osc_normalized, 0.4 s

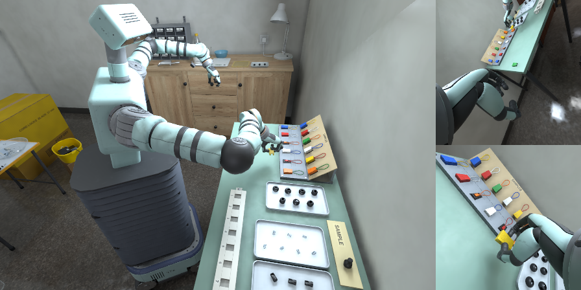R 567 -203 72, 0 4 -100, 94 -34 -1, 8, tips 15 24 90, 15 53 92, 5 38 53. L 501 364 162, 0 0 -100, -50 86 0, 16, tips 14 -19 90, 14 -60 92, 5 -36 62. Base. Camera 164 -821 688, 21 76 -62, 95 -31 -6

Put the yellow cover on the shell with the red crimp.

[0.125, -0.044, 0.032, 0.035, -0.004, 0.453, 1.00, 0.000, 0.000, 0.000, 0.000, 0.000, 0.000, 0.000, 0.000, 0.000, 0.000, -0.002, 0.001, 0.000, 0.000, 0.000, 0.58, 0.000, 0.000, 0.000, 0.000, 0.000, 0.000, 0.000, 0.000, 0.000, 0.000, 0.000, 0.000]
